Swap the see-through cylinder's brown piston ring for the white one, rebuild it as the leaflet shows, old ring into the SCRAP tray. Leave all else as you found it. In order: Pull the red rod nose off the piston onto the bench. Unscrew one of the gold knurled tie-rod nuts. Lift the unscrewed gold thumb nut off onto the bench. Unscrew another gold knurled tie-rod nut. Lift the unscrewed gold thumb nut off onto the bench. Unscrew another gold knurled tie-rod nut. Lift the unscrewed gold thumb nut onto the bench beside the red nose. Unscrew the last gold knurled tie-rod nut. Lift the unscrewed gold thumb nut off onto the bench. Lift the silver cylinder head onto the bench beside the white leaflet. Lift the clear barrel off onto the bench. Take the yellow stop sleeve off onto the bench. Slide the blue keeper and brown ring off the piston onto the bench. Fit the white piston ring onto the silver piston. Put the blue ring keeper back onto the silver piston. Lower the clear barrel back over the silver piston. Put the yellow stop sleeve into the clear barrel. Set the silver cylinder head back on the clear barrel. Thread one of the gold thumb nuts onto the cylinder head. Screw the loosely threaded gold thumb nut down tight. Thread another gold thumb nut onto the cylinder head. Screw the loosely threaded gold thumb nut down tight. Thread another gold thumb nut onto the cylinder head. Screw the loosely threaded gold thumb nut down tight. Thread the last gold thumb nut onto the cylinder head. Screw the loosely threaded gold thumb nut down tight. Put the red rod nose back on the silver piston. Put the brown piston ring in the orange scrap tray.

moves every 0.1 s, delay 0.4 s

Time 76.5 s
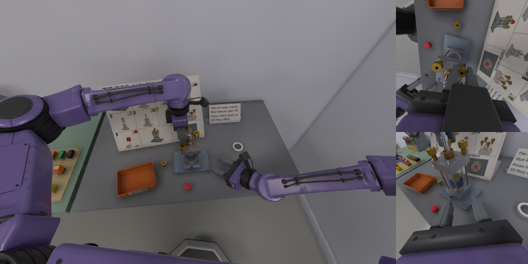C552 R518646327432545558565499576044e617566278 L486627349500600500479500598022e413564309 E506551

L500499499500431500500
L500499499500432500500
L500499499500432500500e509479497
L500499499500431500500
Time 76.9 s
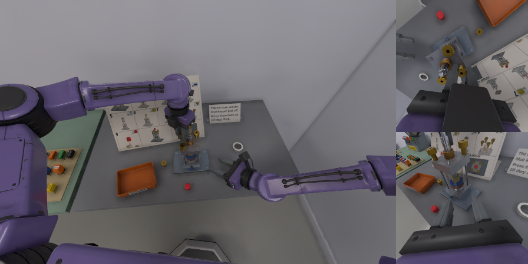C552 R518646327432545558565499576044e617566278 L486627349500600500411500546022e414557309 E506551

L500499499500431500500e511480496
L500499499500431501500
L500499499499432501500
L500499499500432500500e515478494
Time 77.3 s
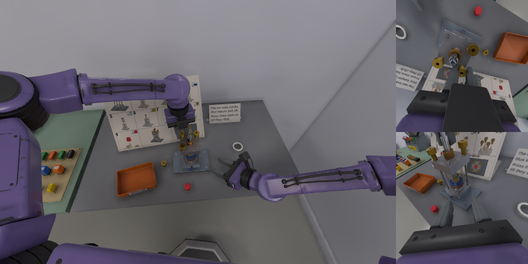C552 R518646327432545558565499576044e617566278 L486627349500600500409500460022e416550307 E506551

L500499499500432500500
L500499499499431500500e517480493
L500499499499431500500
L500499498499431500500
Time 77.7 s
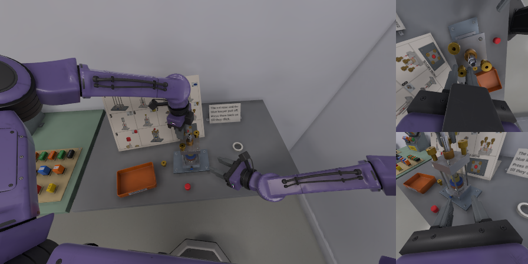C552 R518646327432545558565499576044e617566278 L487627349500600500475500403022e421541305 E506551

L500499498499432501500e523480490
L500499498499432501500
L500499498499432500500
L500500498500431500500e528484488
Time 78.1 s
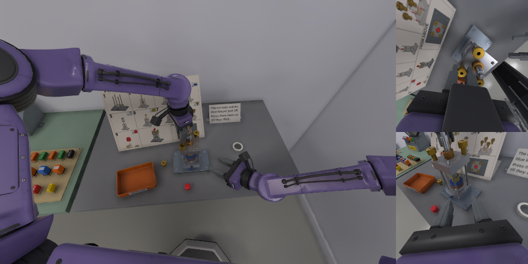C552 R518646327432545558565499576044e617566278 L486627349500600500560500420022e428533303 E506551

L500500498500431501500
L500499498500432501500
L500499498500432500500e530490487
L500499498500432501500
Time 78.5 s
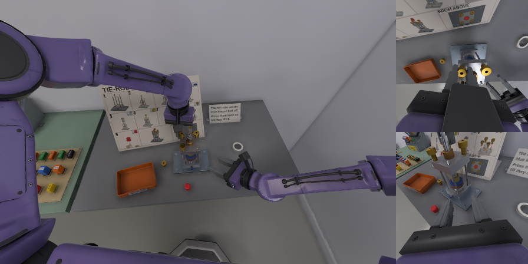C552 R518646327432545558565499576044e617566278 L486627349500600500600500497022e437526298 E506551

L500499498500432501500
L501499498500436500500
L501499499500456500500
hold
